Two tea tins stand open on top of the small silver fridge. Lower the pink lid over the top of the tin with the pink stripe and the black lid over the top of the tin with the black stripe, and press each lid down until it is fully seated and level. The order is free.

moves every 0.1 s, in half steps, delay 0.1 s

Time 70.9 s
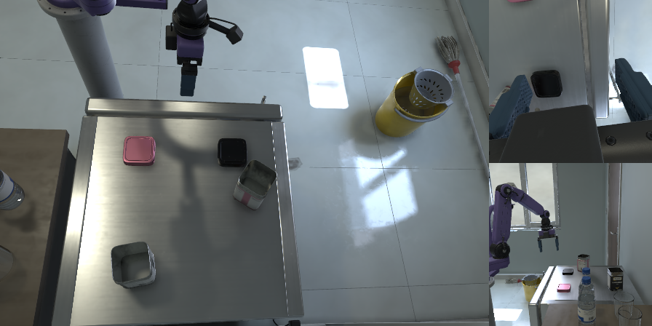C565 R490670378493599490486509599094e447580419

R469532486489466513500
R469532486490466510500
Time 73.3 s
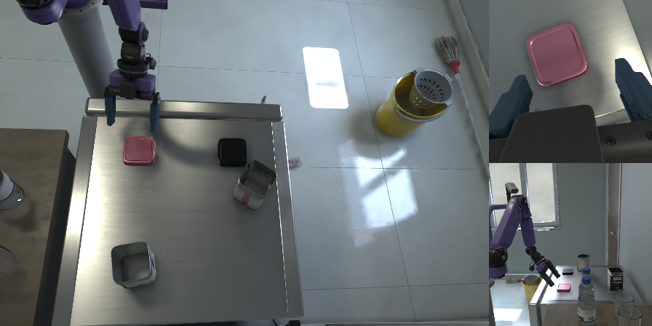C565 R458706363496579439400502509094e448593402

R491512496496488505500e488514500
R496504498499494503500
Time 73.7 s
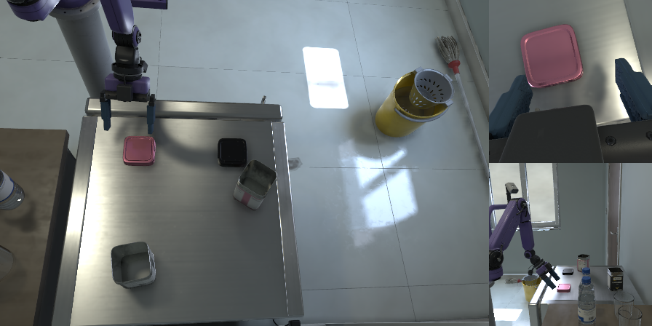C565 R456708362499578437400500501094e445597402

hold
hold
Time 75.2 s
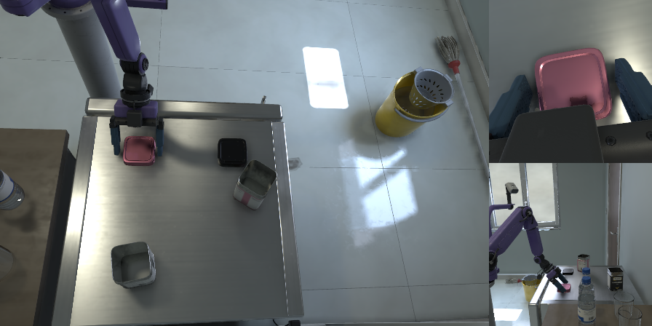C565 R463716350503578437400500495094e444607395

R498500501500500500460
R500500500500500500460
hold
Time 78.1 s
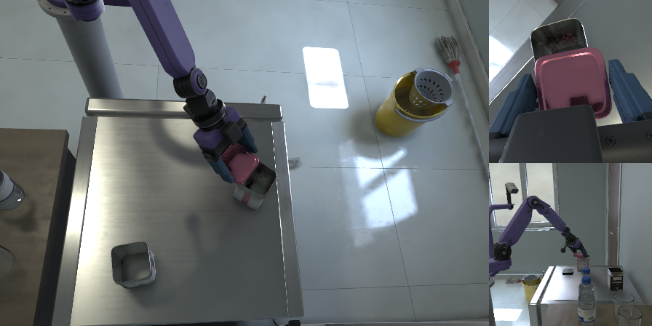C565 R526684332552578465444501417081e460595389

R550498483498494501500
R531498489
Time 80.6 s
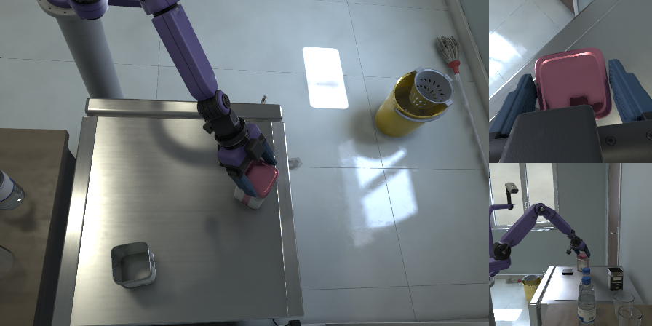C565 R537690327555578468450500414081e469604384

R500522500
R498524501
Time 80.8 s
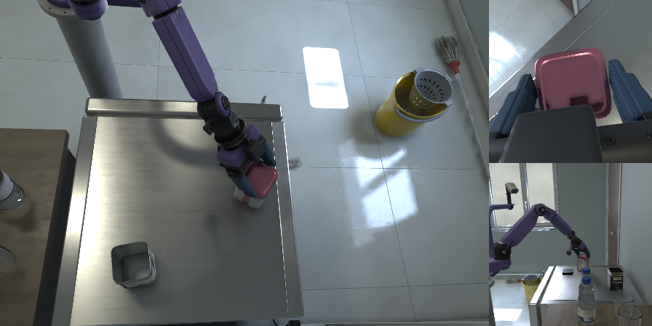C565 R537691327555577468449500414081e469605384

R498526501
R498522501
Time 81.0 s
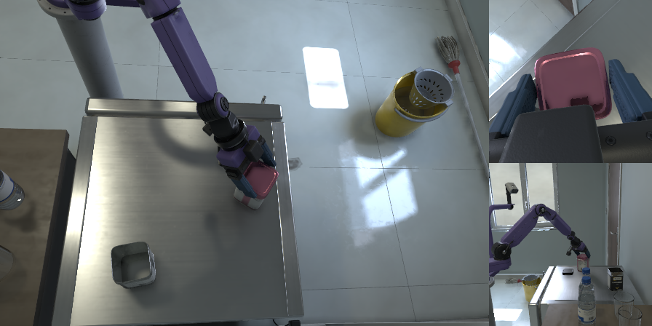C565 R537692327555577468450500414081e469605383

R498512501
R498504501
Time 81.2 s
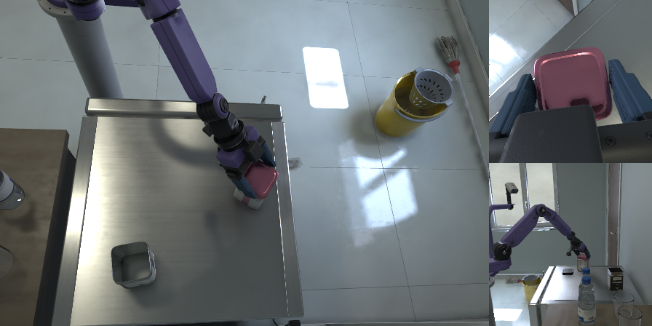C565 R537692327555577468450500414081e469605383

R498498501
R498494501
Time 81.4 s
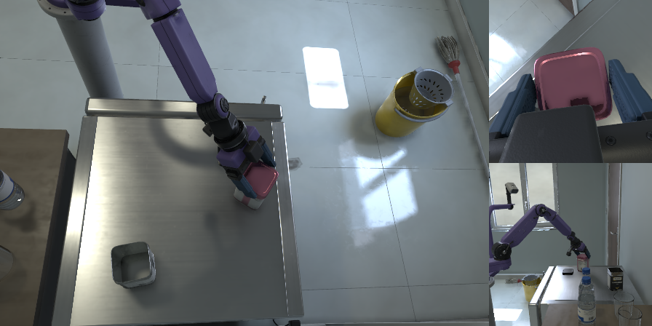C565 R537692327555577468450500414081e469605383

R498492501
hold
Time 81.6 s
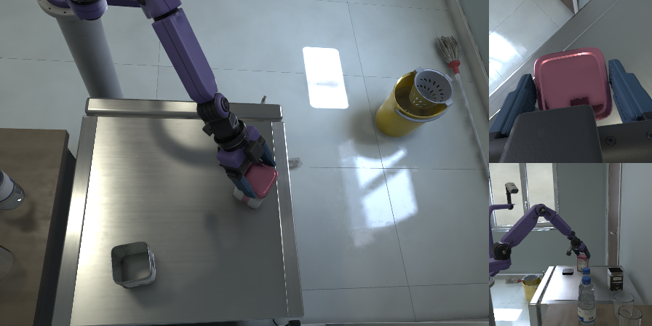C565 R537692327554578469450500414081e470605383

hold
hold
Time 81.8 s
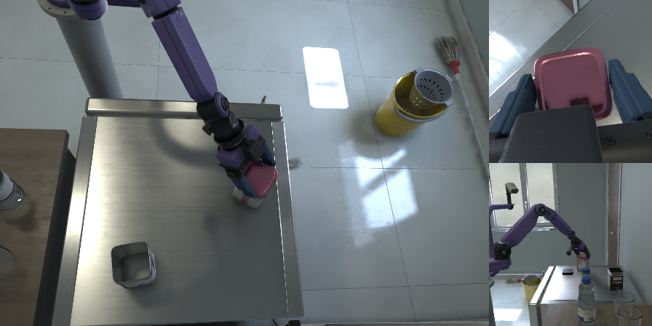C565 R537691327554578469450500414081e469605384

R502502499500500500513
R502504499
R500504500
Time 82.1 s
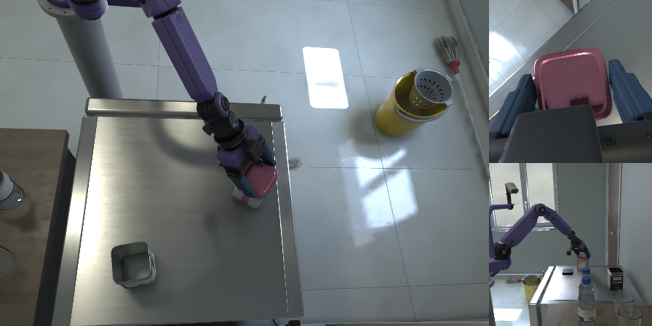C565 R537692327554578469450500414081e470605383

R498498501
R493484504
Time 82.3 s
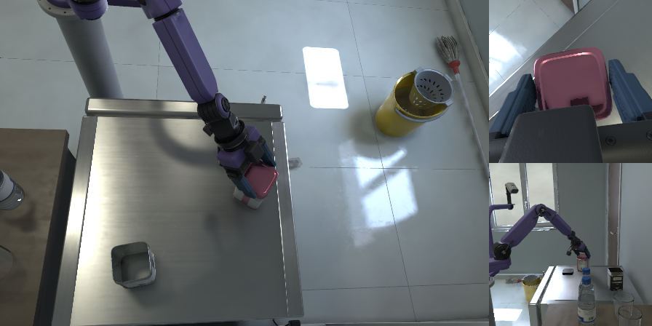C565 R537692327554578468450500414082e470605383

R487466510
R477452520500496500500
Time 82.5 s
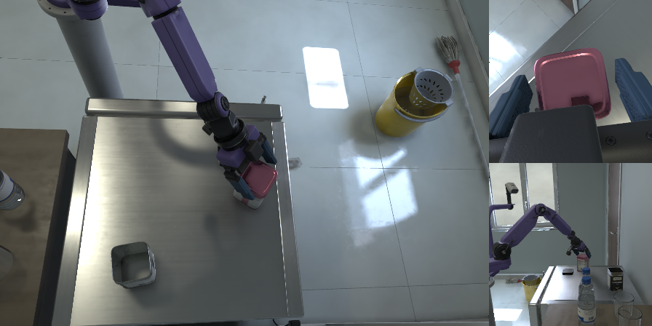C565 R536690328555578468450500414094e469604384

R465446531500490500500
R452464548499480498500
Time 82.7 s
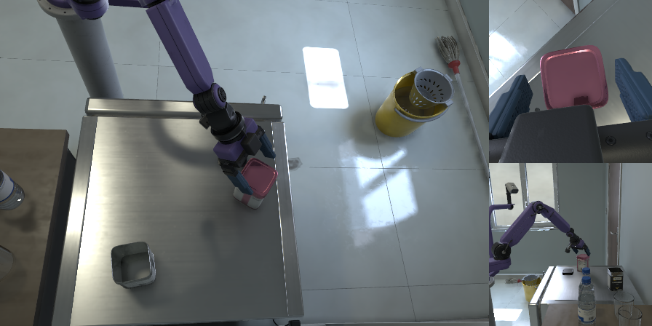C565 R534685330555578469451500413094e466600387

R445490566499472498500
R445520566500468500500
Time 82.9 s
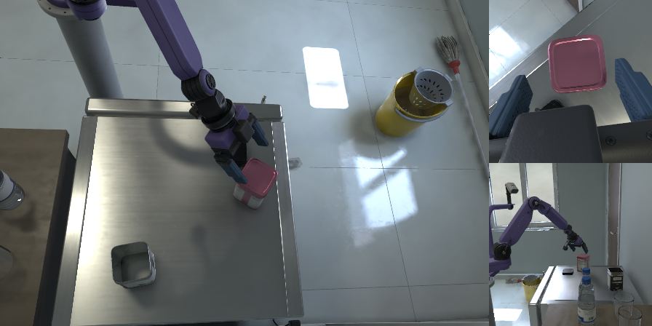C565 R529681335557577473457500410094e460595389

R454544561500464500500
R462562551502464499500
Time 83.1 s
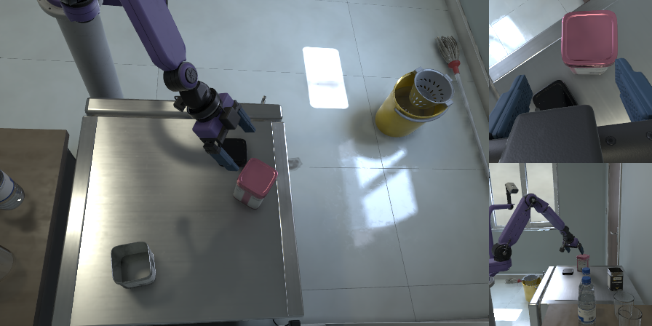C565 R523682342560577479468500405094e455592390

R469572543501464497500
R473574534499466498500
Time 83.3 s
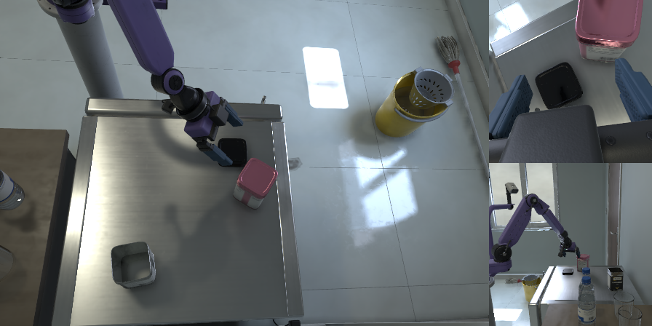C565 R519689348563577488481500402094e453593387

R479570528500472500500
R486556520500478500500
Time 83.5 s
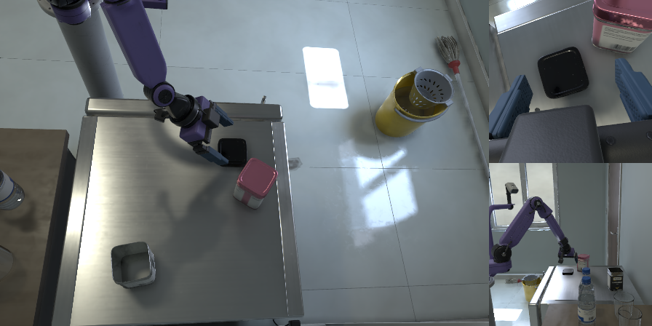C565 R516697352565576496494500400094e454597382

R491538512500484500500
R494520506
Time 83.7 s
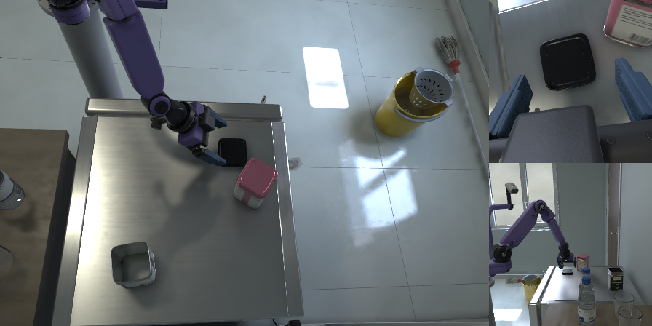C565 R514703354565576502502500400094e456601379

hold
hold
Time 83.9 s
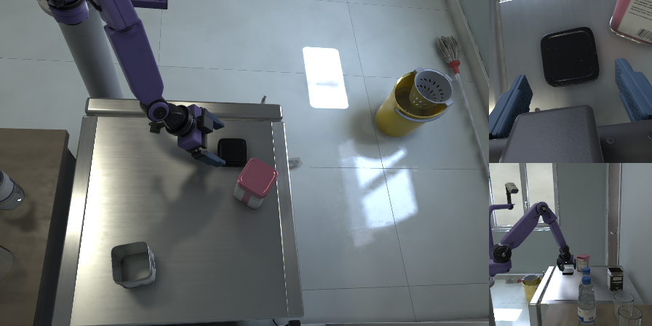C565 R513706355565576504506500400094e456603377

hold
R515510503
R532522503
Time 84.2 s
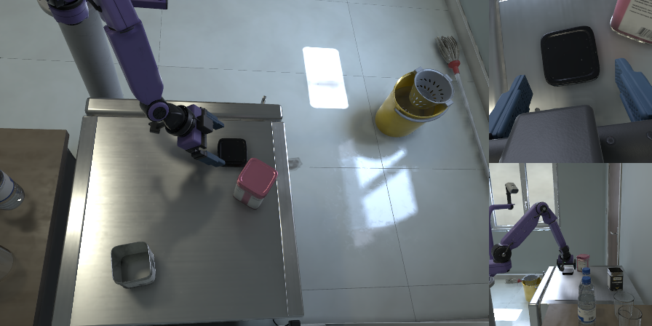C565 R513706355565576504505500400094e456603377

R541532504
R543538503
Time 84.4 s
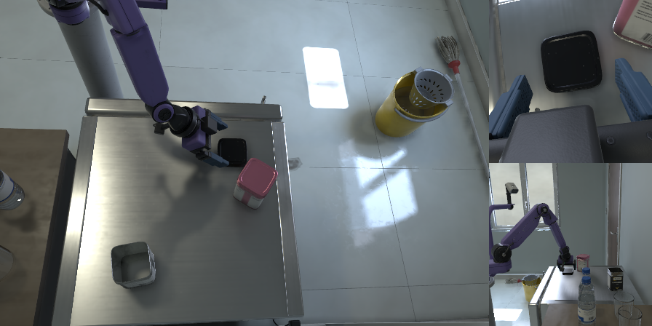C565 R517708355565576504506501400094e459605377

R534536504
R523526501
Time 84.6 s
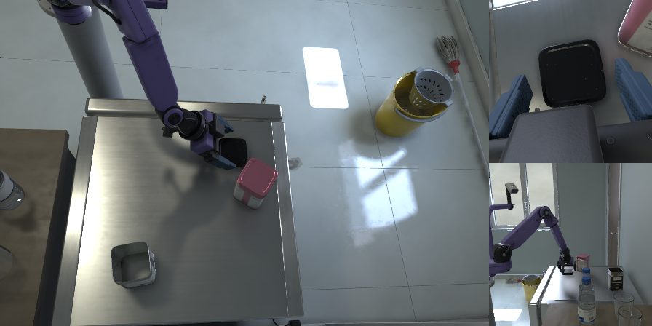C565 R522713356565576504506501400094e463609376

R514514501
hold
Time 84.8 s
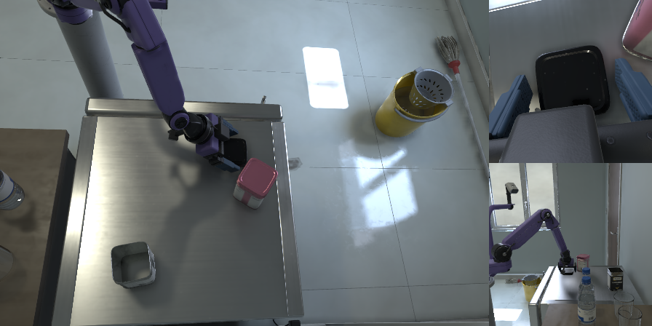C565 R524716356565576504505501400094e466612376

hold
hold
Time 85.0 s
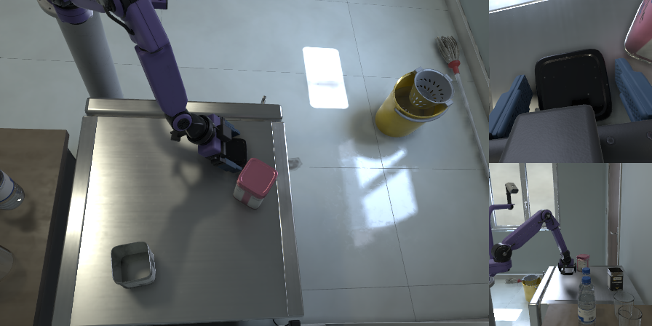C565 R525716356565576504505500400094e467613376

R499500498500500500460
R499500498500500500460
R500500500500500500460
hold
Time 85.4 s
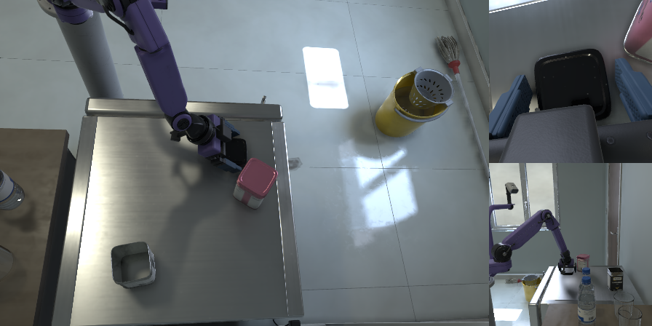C565 R525716356565576504505500400094e466613376

R500500500500500500460
R500500500500500500490
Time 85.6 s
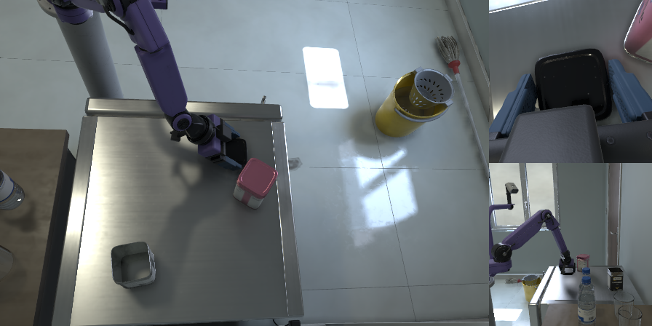C565 R525716356565576504505500400081e467613376

R497490499500502500490
R497470499500502500490
R485458490500508500500
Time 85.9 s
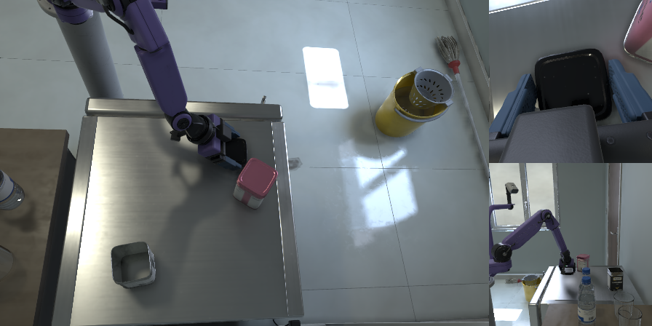C565 R525715356565576503505500400081e466612376

R463454475500522500500
R445456464500532500500
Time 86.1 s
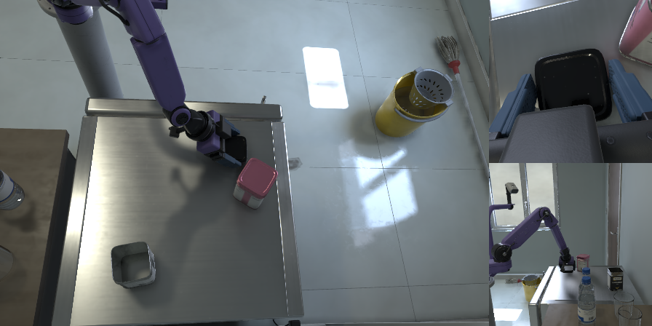C565 R524711355565576502502500400081e464608377

R440460463500534500500
R438462459500536500500
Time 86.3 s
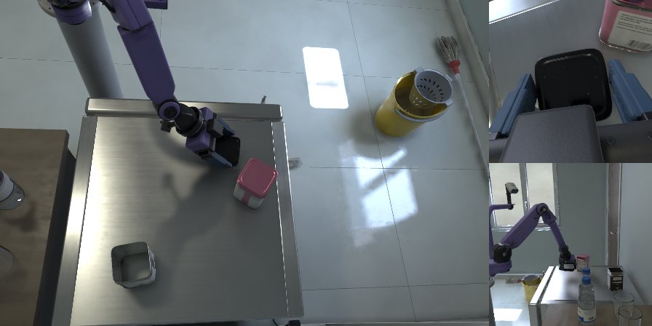C565 R518706351564576494490500400081e459603379

R438464459500538500500
R438466459498538501500
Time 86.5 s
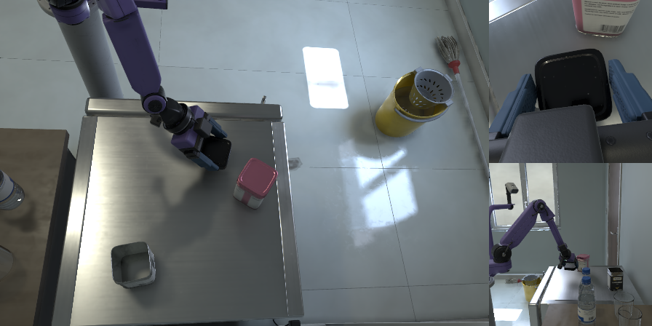C565 R511701347563576485477500403081e454599380

R440466458498538501500
R441466453501538502500
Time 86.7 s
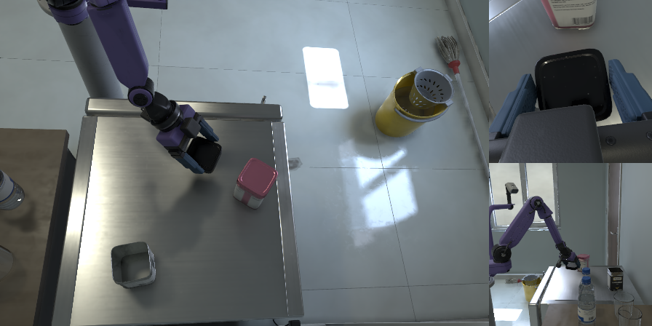C565 R504697343560576476463500407081e449595382

R444468449500538500500
R447472443500538500500
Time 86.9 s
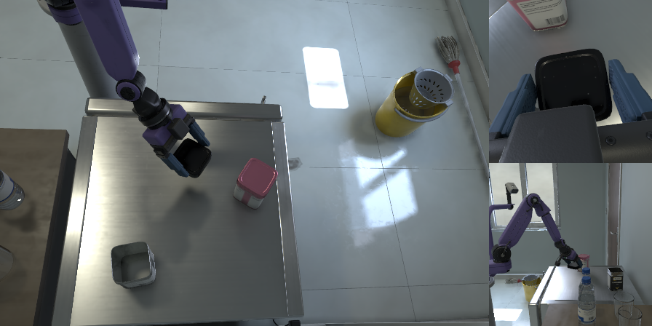C565 R497694337556576467449500414081e445592384

R450476436500536500500
R451476427500536500500
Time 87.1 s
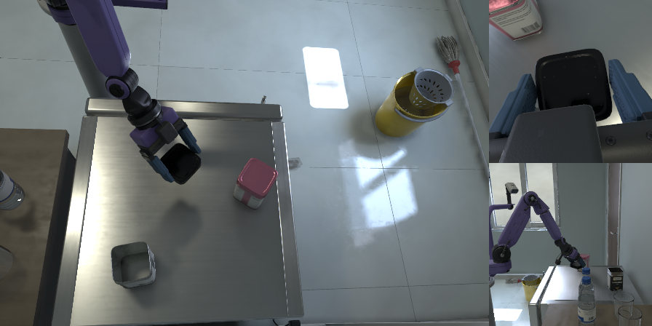C565 R491690331550576460437500422081e442590385

R452478419500538500500
R454480411500538500500
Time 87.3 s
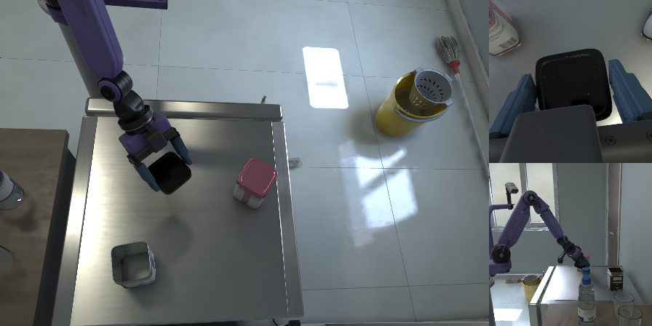C565 R485688324544576453427500431081e440590385

R458484402498536501500
R463486395498534501500
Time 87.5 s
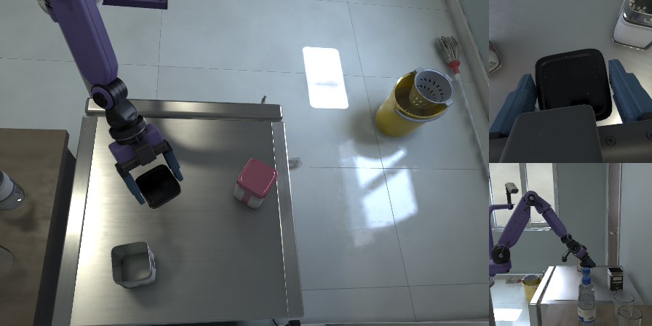C565 R480686314537576447418501443081e438591382

R468490392500532500500
R473492396500530500500
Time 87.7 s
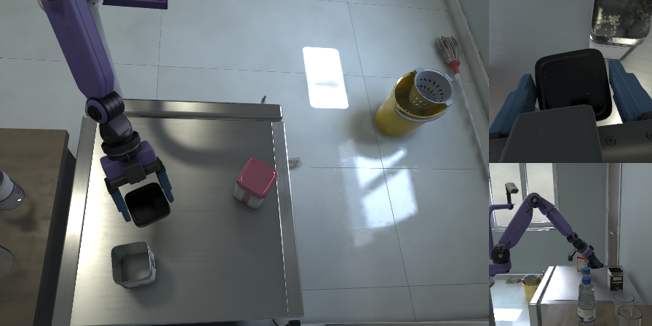C565 R476685302529576443411500454081e438593378

R478494404498524501500
R485496421498518501500
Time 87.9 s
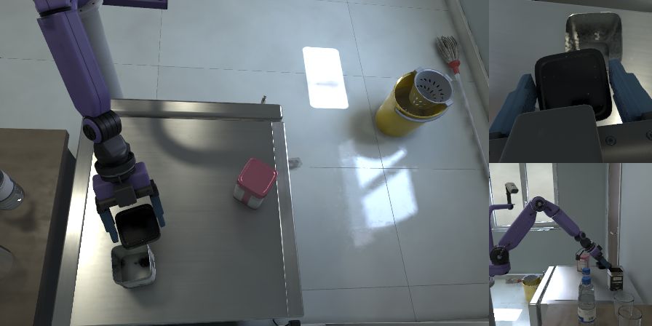C565 R473684291523577440406500465081e437598373

R489498444500512500500
R495498466
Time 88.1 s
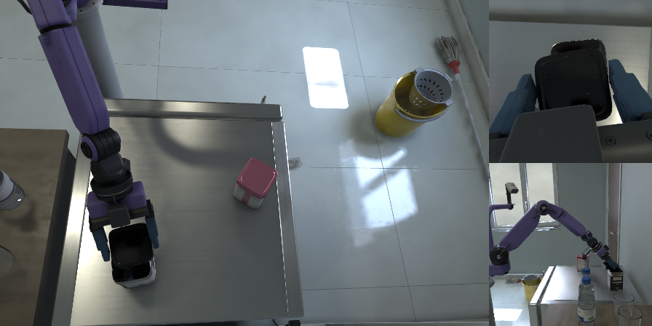C565 R471684282518577438404500472081e437602368

hold
hold
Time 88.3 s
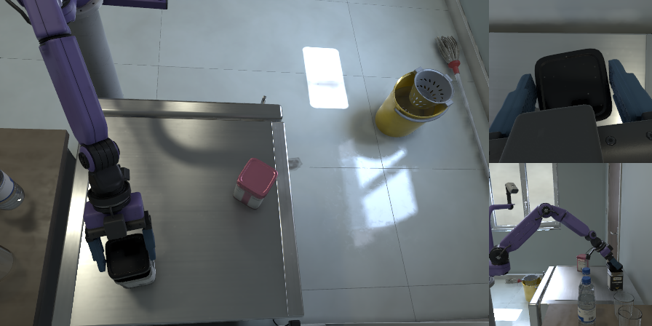C565 R470684278516577438403500474081e437605366

R500500500
hold
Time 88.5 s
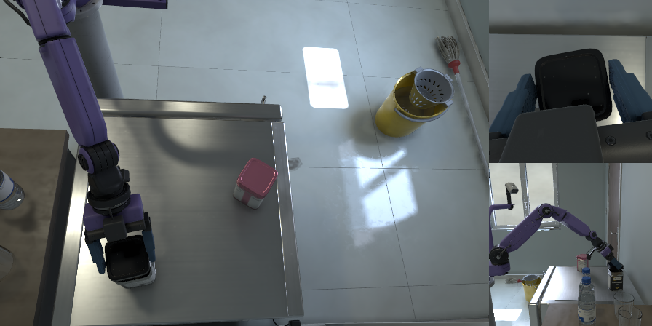C565 R470683278516577438403500474081e437605366

R499504498495502496500
R498510497491504489500
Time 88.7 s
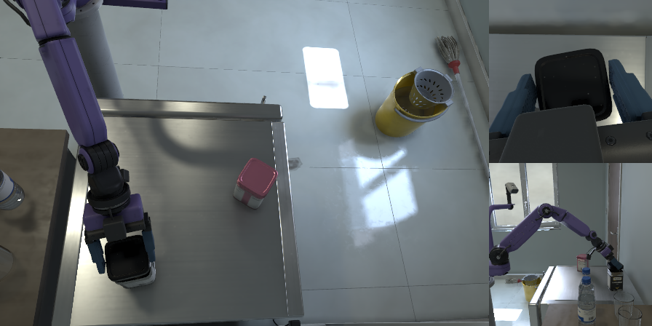C565 R470683278517577438403500474081e437605366

R501512497491504489500
R502512499495502491500
